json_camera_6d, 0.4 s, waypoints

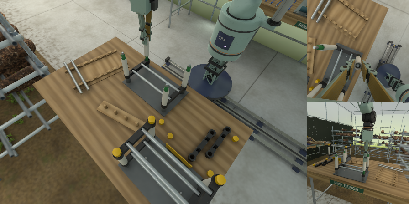R -40 -354 861, 0 54 84, 48 -74 48, 27. Camera 777, 1 -53 -85
{"arm": {"position": [-0.040, -0.354, 0.861], "rotation": [-0.877, -0.406, 0.256, 0.480, -0.737, 0.476], "gripper": 0.027}}

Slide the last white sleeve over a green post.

{"arm": {"position": [-0.040, -0.333, 0.894], "rotation": [-0.877, -0.409, 0.253, 0.480, -0.734, 0.480], "gripper": 0.000}}
